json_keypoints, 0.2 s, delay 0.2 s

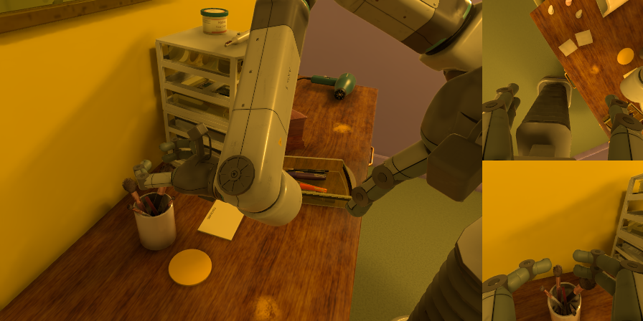R 574 -503 1015, 39 -91 -15, -92 -40 0, 28, tips 0 -23 130, 12 22 130, -12 22 130. L 482 -89 1139, 0 0 -100, 0 -100 0, 126, tips 0 75 145, 12 -74 147, -12 -74 147. Camera 696 -42 1335, -45 -68 -57, -85 53 4
{"right": {"points": [527.0, -394.2, 1033.3, 596.0, -493.5, 1014.8, 551.9, -512.6, 1014.8], "thumb": [0.0, -23.5, 129.5], "index": [11.5, 21.6, 130.3], "middle": [-11.5, 21.8, 130.4]}, "left": {"points": [482.3, -89.1, 1259.1, 482.1, -161.9, 1138.9, 482.0, -15.8, 1139.2], "thumb": [0.0, 75.1, 145.4], "index": [11.5, -74.0, 146.6], "middle": [-11.5, -74.0, 146.6]}}

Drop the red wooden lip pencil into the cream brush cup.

{"right": {"points": [508.1, -346.8, 1051.1, 579.9, -445.1, 1032.9, 529.9, -466.6, 1032.9], "thumb": [0.0, -26.6, 129.5], "index": [11.5, 25.0, 130.3], "middle": [-11.5, 25.1, 130.4]}, "left": {"points": [482.7, -88.4, 1259.2, 482.6, -161.3, 1139.1, 482.4, -15.2, 1139.3]}}
